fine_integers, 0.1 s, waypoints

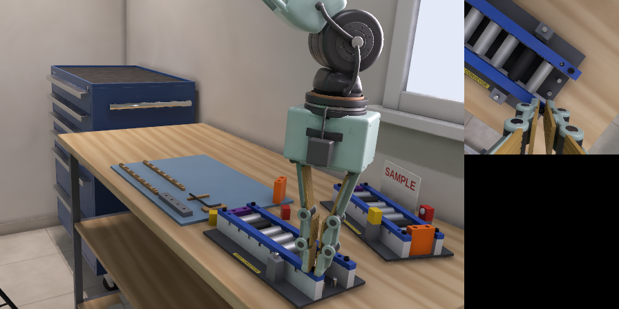R 919 -487 76, -1 0 -100, 46 -89 -1, 8. Base. Camera 421 -951 429, 55 79 -27, 83 -56 6
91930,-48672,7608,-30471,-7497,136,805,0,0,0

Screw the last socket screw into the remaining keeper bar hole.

91991,-48607,7646,-31216,3053,-37,0,1,35,1
